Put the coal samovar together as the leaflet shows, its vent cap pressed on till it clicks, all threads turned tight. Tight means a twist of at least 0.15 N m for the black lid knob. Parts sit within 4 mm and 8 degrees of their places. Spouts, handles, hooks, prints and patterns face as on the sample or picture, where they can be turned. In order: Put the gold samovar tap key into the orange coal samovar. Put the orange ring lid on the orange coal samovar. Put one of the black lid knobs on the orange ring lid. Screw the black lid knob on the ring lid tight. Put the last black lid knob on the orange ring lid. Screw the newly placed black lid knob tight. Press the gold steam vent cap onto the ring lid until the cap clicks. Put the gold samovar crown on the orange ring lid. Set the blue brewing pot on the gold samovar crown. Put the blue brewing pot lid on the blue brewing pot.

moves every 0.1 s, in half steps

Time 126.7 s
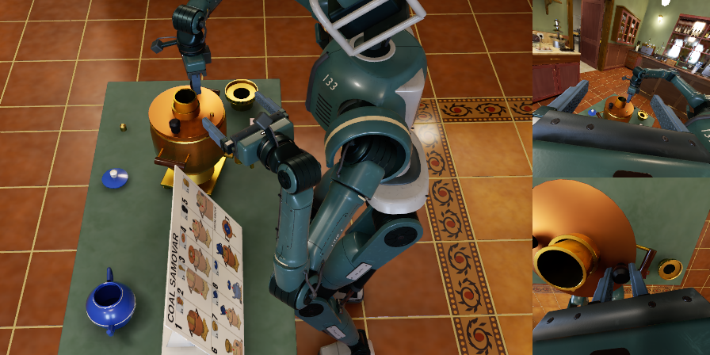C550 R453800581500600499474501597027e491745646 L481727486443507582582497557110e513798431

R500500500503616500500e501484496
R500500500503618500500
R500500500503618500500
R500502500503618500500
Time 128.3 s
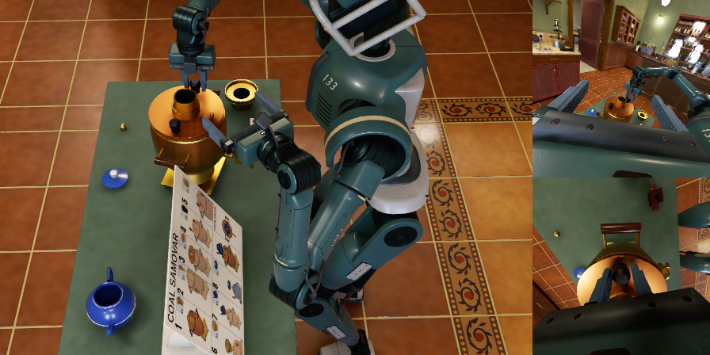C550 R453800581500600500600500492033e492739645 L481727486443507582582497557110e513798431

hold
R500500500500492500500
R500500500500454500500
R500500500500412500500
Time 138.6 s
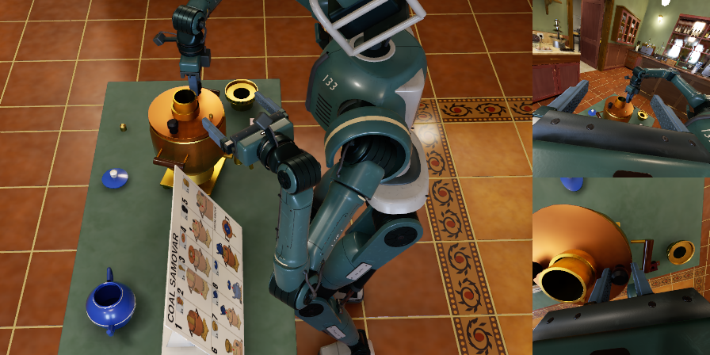C550 R453800581500600500507500600034e491744646 L481727486443507582582497557110e513798431

R500486500
R500470500
R497456503
R490454507
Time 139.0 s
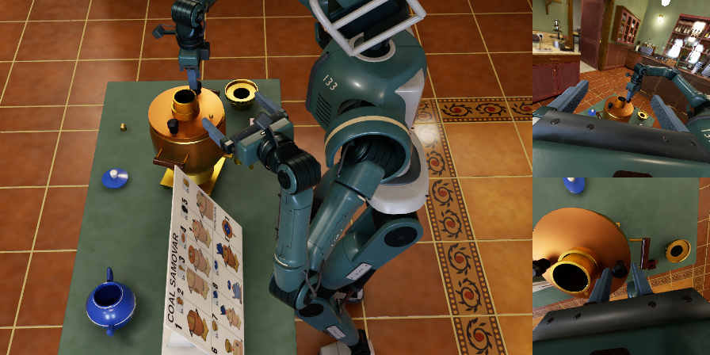C550 R453795581500600500508500600034e492742646 L481727486443507582582497557110e513798431

R470470524500498503500
R449494540502496507503
R430518555501494514500
R417532563501490520500
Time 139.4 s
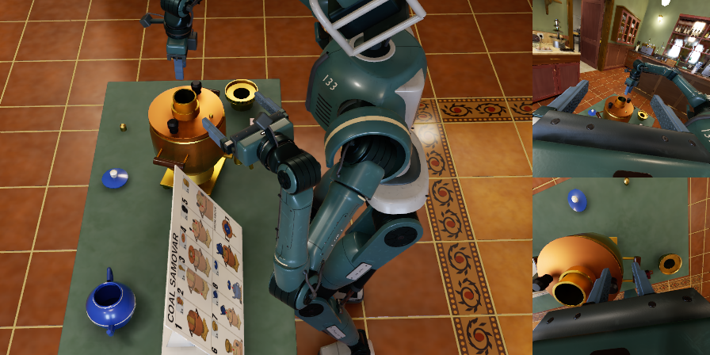C550 R444792589494600500505500600037e493742647 L481727486443507582582497557110e513798431

R413544564501488523500
R416552561500488524500e508528518
R421562553500490524500e509526517
R427572547500490524500
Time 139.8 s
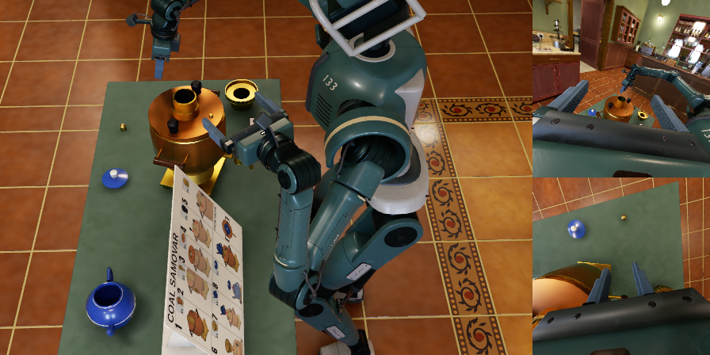C550 R425805603477597499497500600037e495748651 L481727486443507582582497557110e513798431

R435584538500488524500
R442590531497488524500
R446596523497488524500
R447596519497488524500
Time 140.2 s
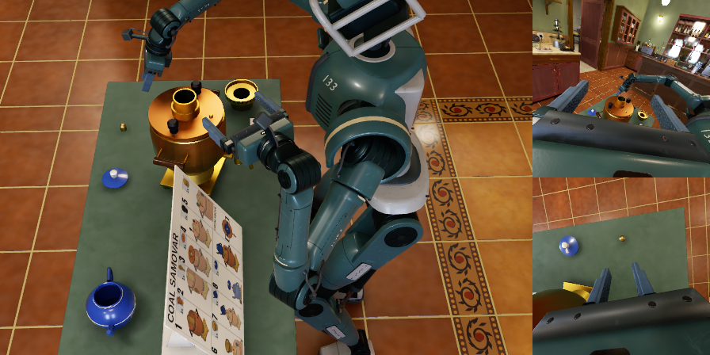C550 R413823609461592496488500599037e495757653 L481727486443507582582497557110e513798431

R447598511497488524500
R445596504495488526500
R445592495495488523500
R449586491495490520500
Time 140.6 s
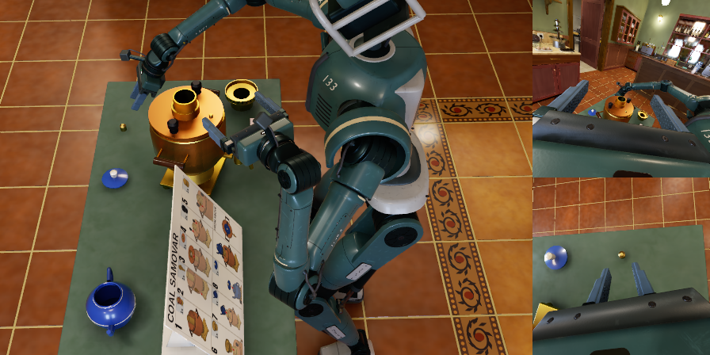C550 R403840611449586490481500598037e493769650 L481727486443507582582497557110e513798431

R460570490496494513500e483540465
R474552492
R484532494499500504500
R491522497
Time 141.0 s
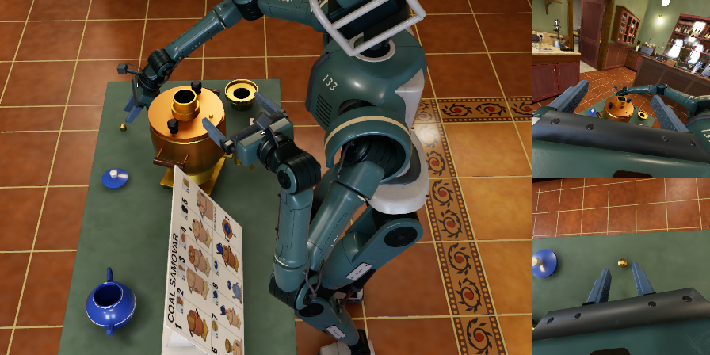C550 R396853609444582488478500598037e489776643 L481727486443507582582497557110e513798431

hold
R499502499
hold
hold
hold
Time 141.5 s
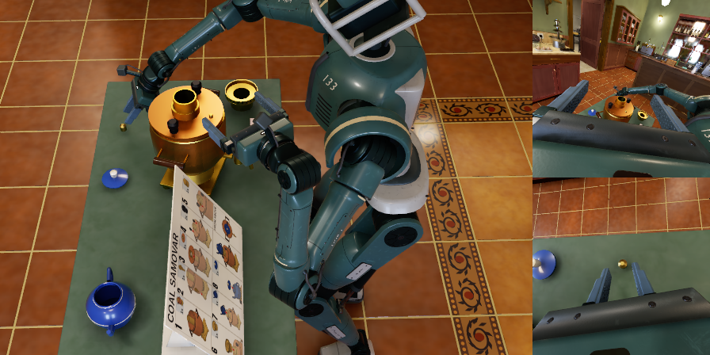C550 R396853609444582488478500598037e489777643 L481727486443507582582497557110e513798431

R490512499
R483526498
R480540495
R480542495
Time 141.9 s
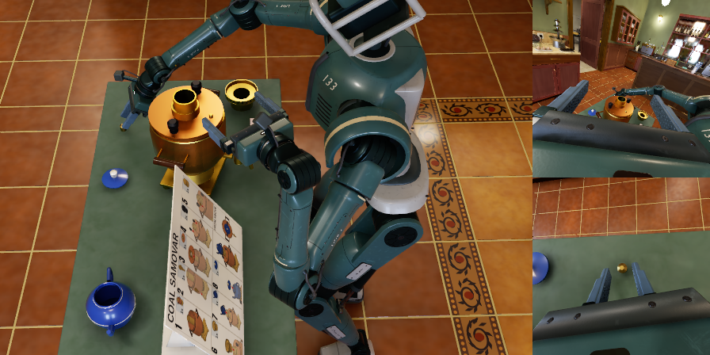C550 R392859609444582488478500598037e487780638 L481727486443507582582497557110e513798431

R487536496499500499500
R491522497
R494508500500500500500
hold
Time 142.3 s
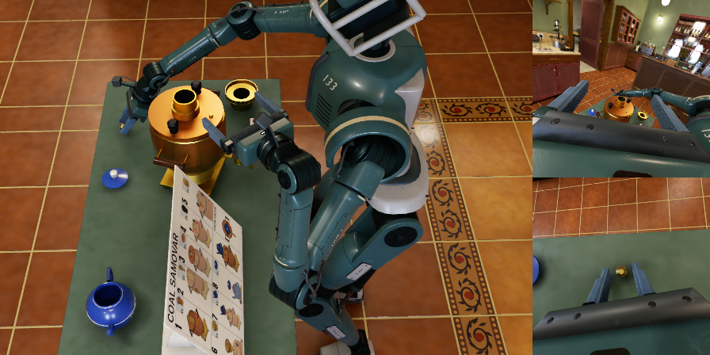C550 R391863608444582487478500598037e486785633 L481727486443507582582497557110e513798431

hold
R500500500500500500462
hold
hold
hold
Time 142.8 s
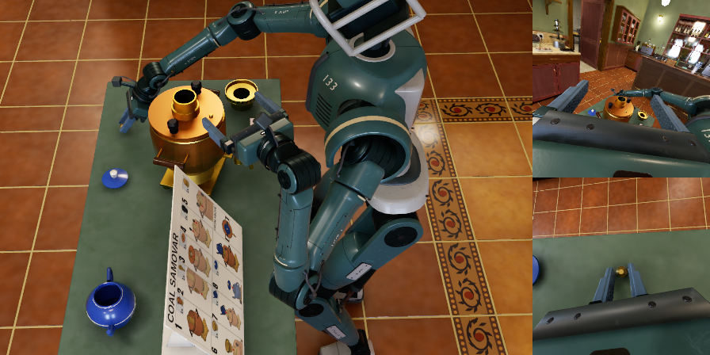C550 R391863608444582487478500598020e486785633 L481727486443507582582497557110e513798431

hold
hold
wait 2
R500486500
R500468500
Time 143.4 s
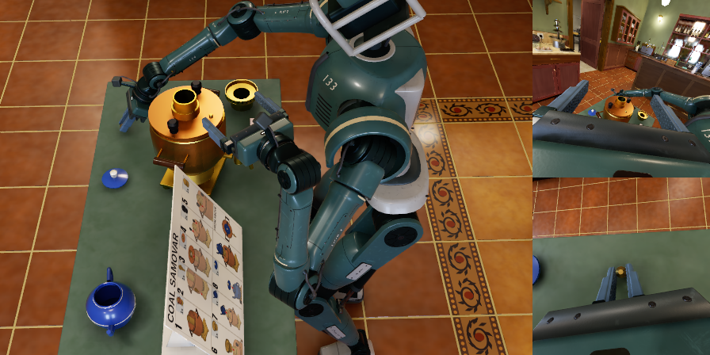C550 R391862608444582487478500598018e486784633 L481727486443507582582497557110e513798431

R501440501
R502420504
R503402506
R506394505
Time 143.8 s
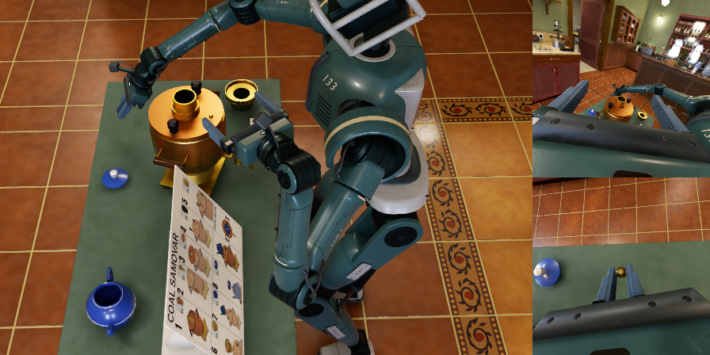C550 R391847609444582488478500598018e487775640 L481727486443507582582497557110e513798431

R507390507500502500500e513436536
R506390508
R506394508
R506402505
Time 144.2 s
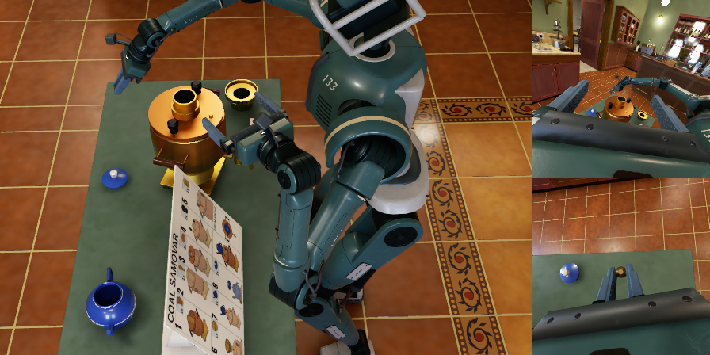C550 R393824610444582488479500598018e490763647 L481727486443507582582497557110e513798431

R504422504
R503442503
R502466504
R500478503
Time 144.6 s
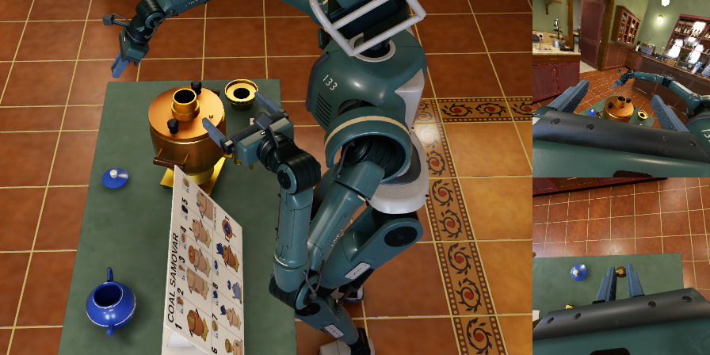C550 R394811611444582488479500598018e492758649 L481727486443507582582497557110e513798431

hold
hold
hold
hold
B498503496
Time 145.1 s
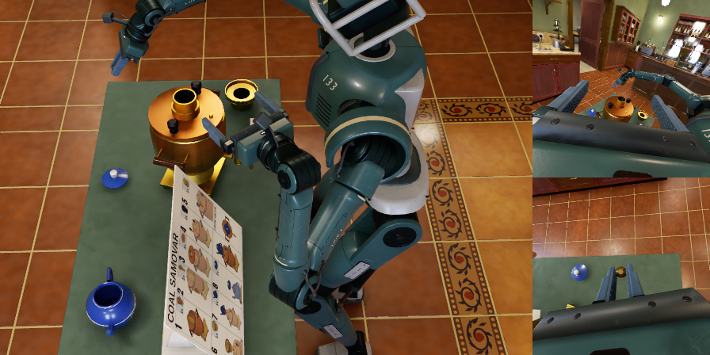C550 R394810611444582488479500598018e492758649 L481727486443507582582497557110e513798431

B494508488
B490515478
B487521469
B484526462
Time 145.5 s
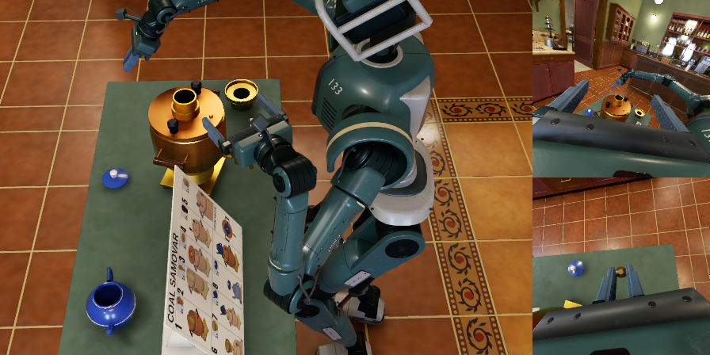C550 R401810615444582491485500599018e501758648 L482727486448507585585497553110e510798429

B481530455
B479534450
B478537446
B477538444
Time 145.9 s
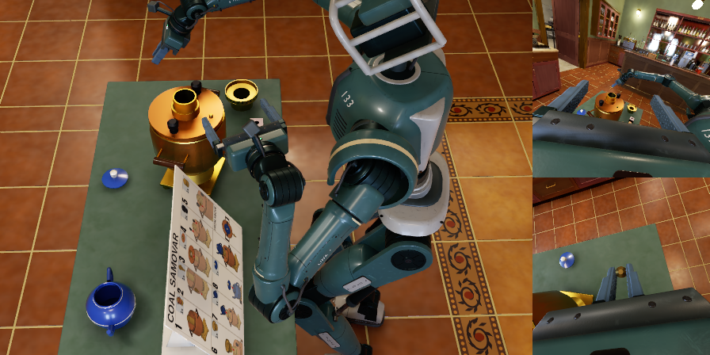C550 R424810625443582500501500600018e525758642 L483727484462507592592497538110e503798424

B476539443
B477538443
B478536446
B480533450
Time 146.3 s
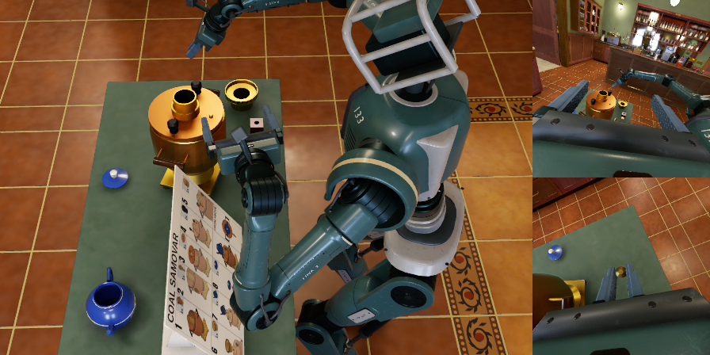C550 R448810631444582509517500599018e551758631 L483727482477507597597497523110e494798419

B482530456
B484525462
B487520470
B491514479
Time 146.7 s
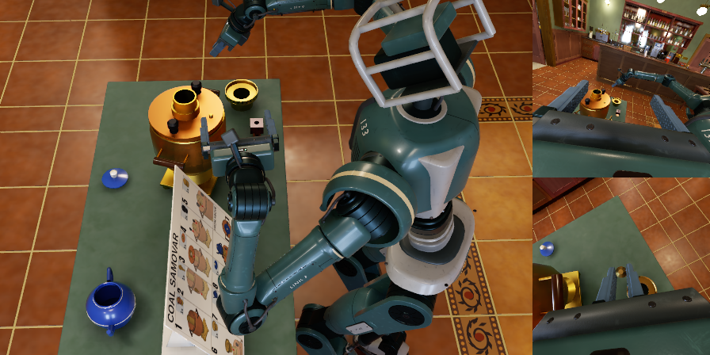C550 R464810632445582515527500596018e567758621 L483727480487507599599497513110e487798417

B495508488
hold
hold
hold
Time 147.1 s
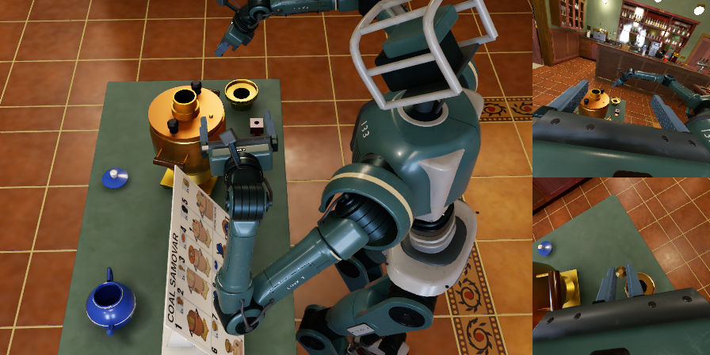C550 R466810632445582516528500596018e570758619 L483727481488507599599497512110e485798417

hold
hold
R501494487
R503488470500498500500
R504478446500492500500
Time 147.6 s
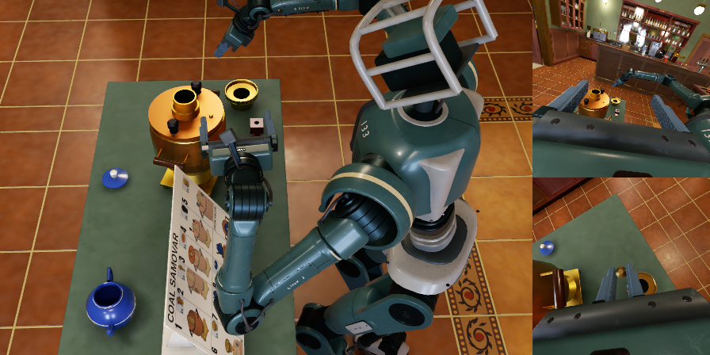C550 R466809630445582516528500596018e571757619 L483727481488507599599497512110e485798417

R506470426500486500500
R505460409500482500500
R505456401500478500500
R504462395499476499500
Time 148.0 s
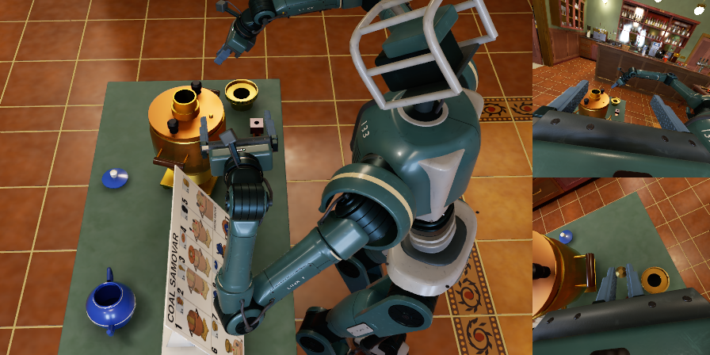C550 R467801612443582509516500599018e571753619 L483727481488507599599497512110e485798417

R507468392499476499500
R511474391500478500500e490480493
R513476389500478500500e483478489
R514480390499476499500e483482489
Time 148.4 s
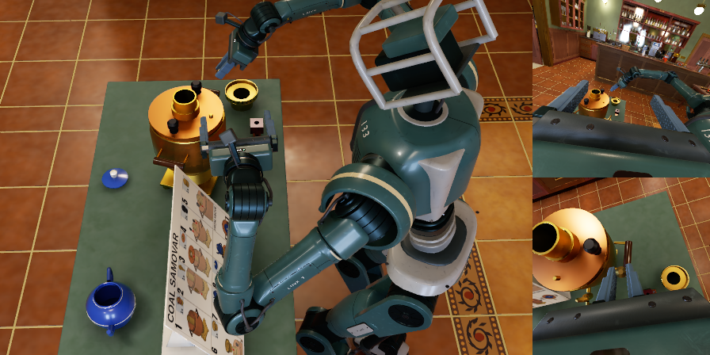C550 R469795589443582500499500600018e569749618 L483727481488507599599497512110e486798417

R513484392499476499500
R511488393500478500500
R509492399500480500500
R505498421500486500500
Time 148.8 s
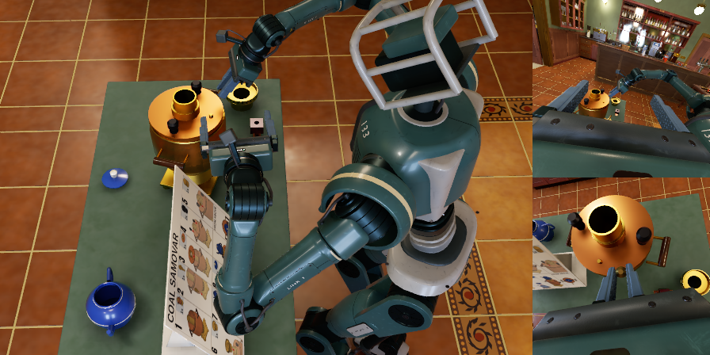C550 R471793567444582491483500599018e563747615 L483727481488507599599497512110e485798417

R502504445
R496508469
R495508485499498501500
R497506494
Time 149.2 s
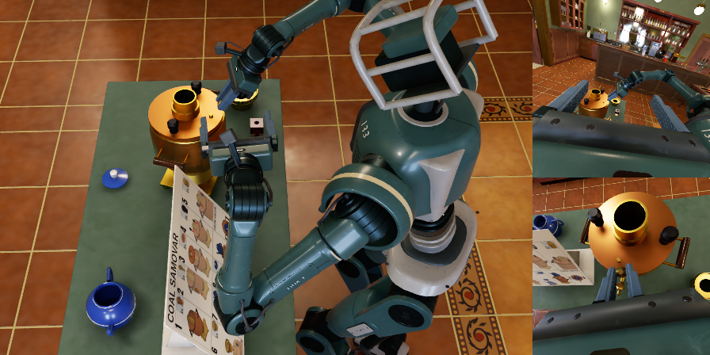C550 R470794559444582489480500598018e559747612 L483727480488507599599497512110e485798417

hold
hold
hold
hold
R489500498
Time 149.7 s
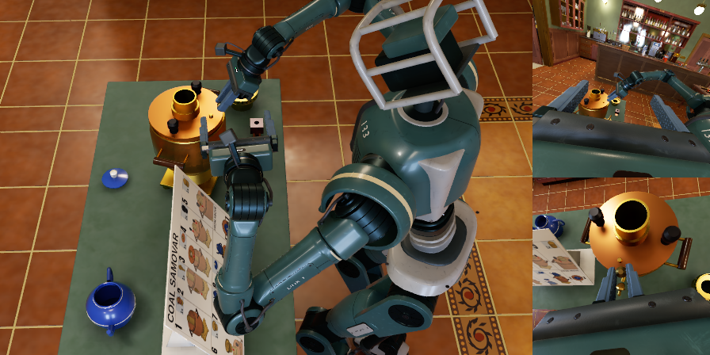C550 R470794559444582488480500598018e559748612 L483727481488507599599497512110e485798417

R476502494
R468508490
R468514490
R481518494
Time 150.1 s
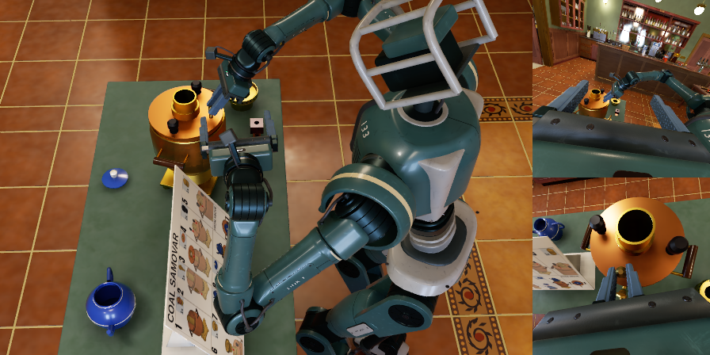C550 R465796557444582488480500598018e555749609 L483727480488507599599497512110e485798417

R493518499
R500518500e499500499
R500516500
hold
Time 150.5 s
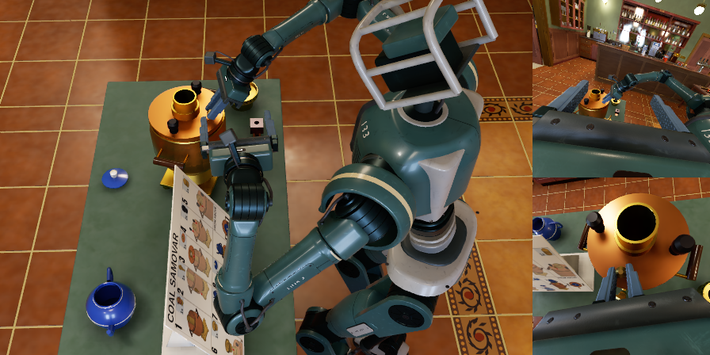C550 R464799557443582488480500598018e554749609 L483727480488507599599497512110e485798417

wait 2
R500508500
R500512500
R500514500
R500518500
R500522500
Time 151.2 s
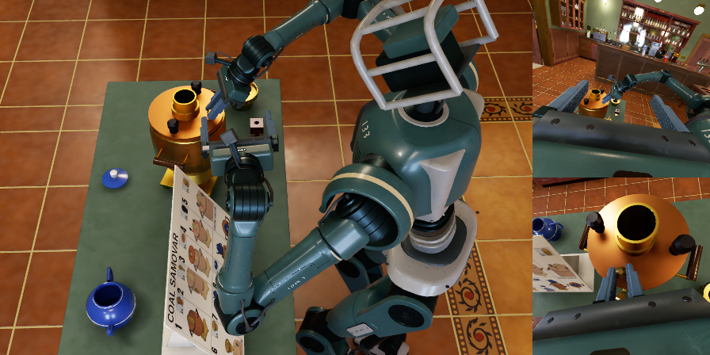C550 R464799557443581488480500598018e554750609 L484727480488507599599497512110e485798417

R500526500
R499528499
R497532500
hold
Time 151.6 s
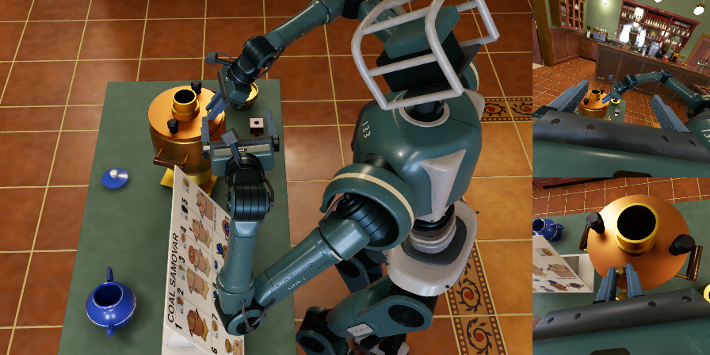C550 R464799557442581488480500598018e554750609 L484727480488507599599497512110e485798417

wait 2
R499522499
R500512500
R500504500
R500496500
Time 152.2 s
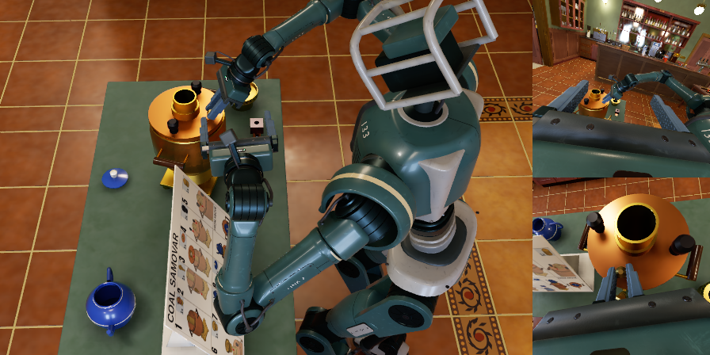C550 R464799557443582488480500598018e554750609 L483727480488507599599497512110e485798417

R500492500
R500488500
hold
hold
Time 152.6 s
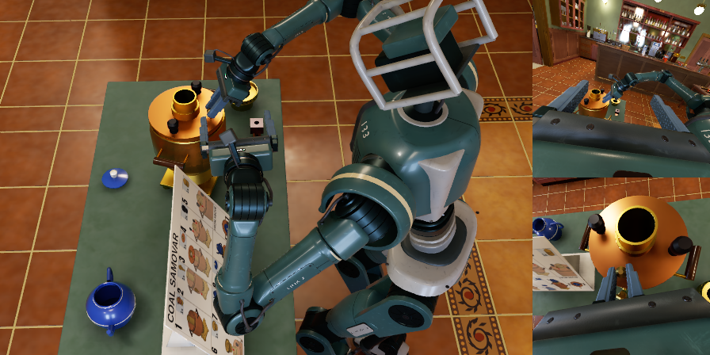C550 R464798557444582488480500598018e554749609 L483727480488507599599497512110e485798417

hold
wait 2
R500508500
R500512500500500500513
R500510500
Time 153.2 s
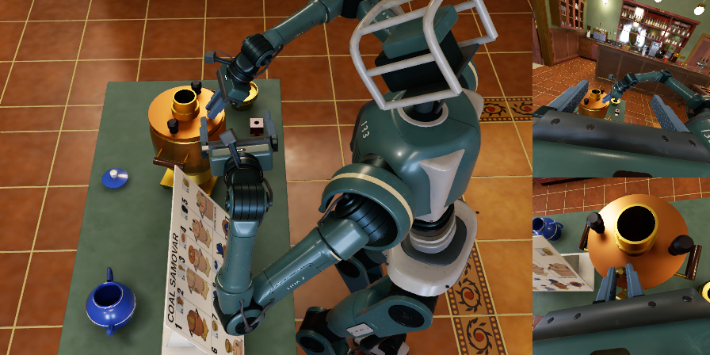C550 R464799557444582488480500598018e554749609 L483727481488507599599497512110e485798417

hold
R500502500
R500500500
R499492499
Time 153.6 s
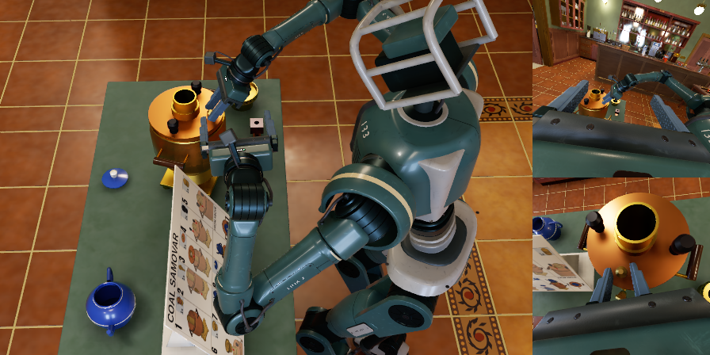C550 R464799557444582488480500598031e554750609 L483727481488507599599497512110e485798417

R497484500
R496478499
R494478500
R496482499
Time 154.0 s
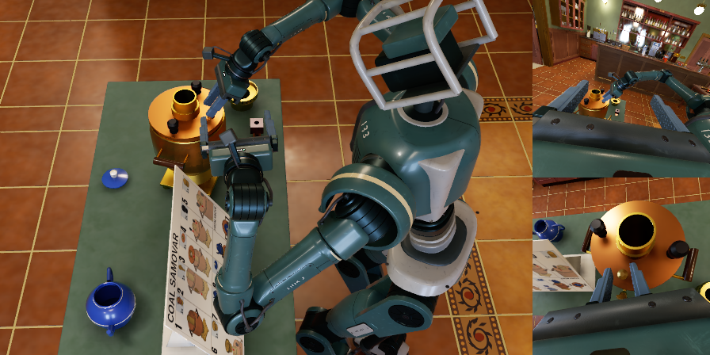C550 R463795557444582488480500598031e553748608 L483727481488507599599497512110e485798417

R497488500
hold
hold
hold
R500500500500500500469
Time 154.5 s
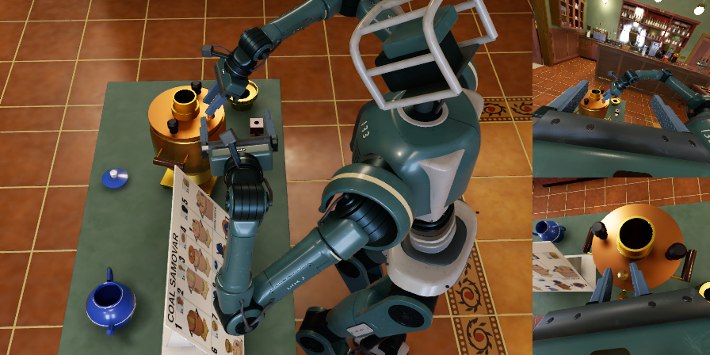C550 R463794557444582488480500598031e553748608 L483727481488507599599497512110e485798417

hold
hold
hold
hold
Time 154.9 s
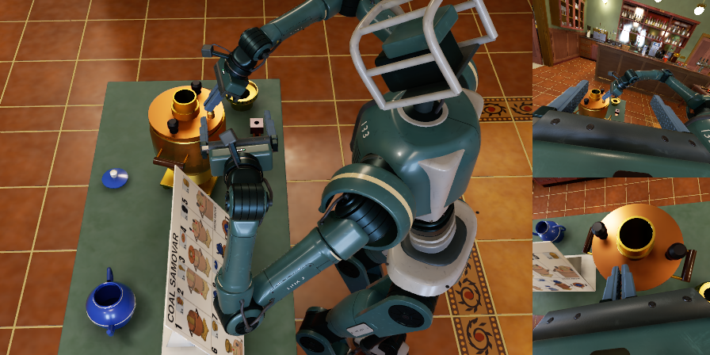C550 R463794557444582488480500598004e553747608 L483727481488507599599497512110e485798417

hold
R500504500
R500508500
R500510500
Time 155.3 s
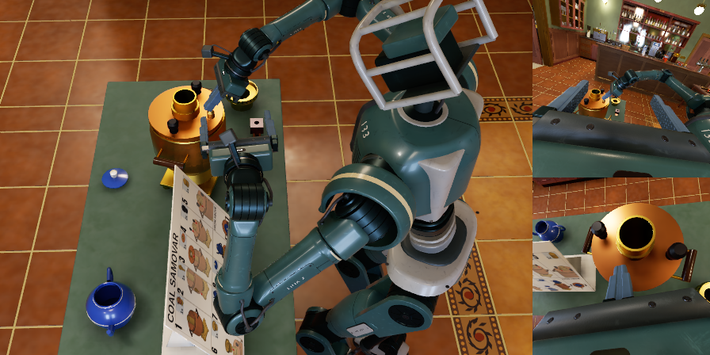C550 R463795557444582488480500598000e553748608 L483727481488507599599497512110e485798417

R500510500
R500510500
R500512500
R500516500
